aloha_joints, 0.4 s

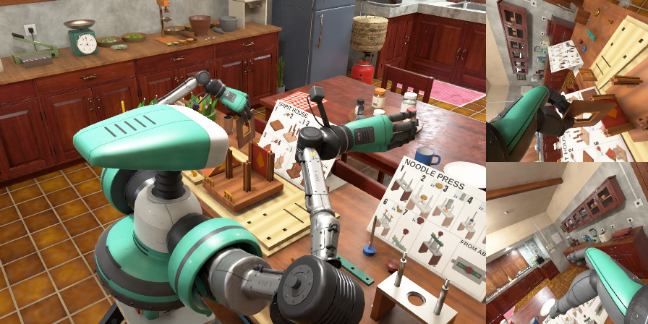R joints 12 117 37 132 52 -66 151, 477 -233 598, 90 38 -20, 43 -86 29, 96, tips 15 -12 123, 21 106 124, 4 106 125, -13 107 122, -28 104 102. L joints 77 78 -46 87 109 -69 -81, 561 422 339, 60 14 -78, -25 97 -2, 2, tips 15 -38 124, 24 -54 125, 7 -55 125, -10 -42 56, -22 -42 51. Torso joints 253. Base. Camera -274 -742 986, 50 70 -51, 82 -58 0
[1.351, 1.356, -0.801, 1.517, 1.903, -1.202, -1.414, 0.02, 0.015, -0.038, 0.124, 0.024, -0.054, 0.125, 0.007, -0.055, 0.125, -0.010, -0.042, 0.056, -0.022, -0.042, 0.051, 0.214, 2.050, 0.645, 2.306, 0.907, -1.158, 2.628, 1.00, 0.015, -0.012, 0.123, 0.021, 0.106, 0.124, 0.004, 0.106, 0.125, -0.013, 0.107, 0.122, -0.028, 0.104, 0.102, 0.253, 0.000, 0.000, 0.000]

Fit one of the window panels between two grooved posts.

[1.373, 1.281, -0.757, 1.226, 2.014, -1.435, -1.790, 0.00, 0.016, -0.046, 0.121, 0.023, -0.050, 0.124, 0.006, -0.050, 0.123, -0.010, -0.042, 0.057, -0.021, -0.041, 0.051, 0.215, 2.049, 0.645, 2.307, 0.907, -1.159, 2.628, 1.00, 0.015, -0.012, 0.123, 0.021, 0.106, 0.124, 0.004, 0.106, 0.125, -0.013, 0.107, 0.122, -0.028, 0.104, 0.102, 0.253, 0.000, 0.000, 0.000]
